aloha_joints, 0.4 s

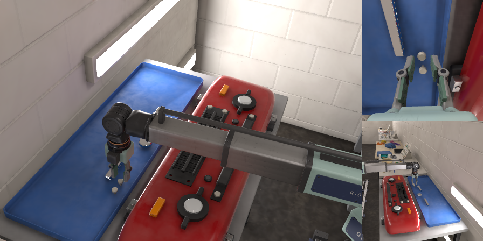R joints 45 89 182 189 0 -89 -86, 637 -588 34, 0 0 -100, -66 75 0, 31. Torso joints 651. Base. Camera 917 268 1006, -38 -67 -64, -89 45 6
[0.787, 1.559, 0.182, 0.189, 0.002, -1.560, -1.507, 0.32, 0.651, 0.000, 0.000, 0.000]

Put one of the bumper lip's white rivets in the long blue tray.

[0.787, 1.639, 0.143, 0.151, 0.002, -1.641, -1.507, 0.32, 0.651, 0.000, 0.000, 0.000]
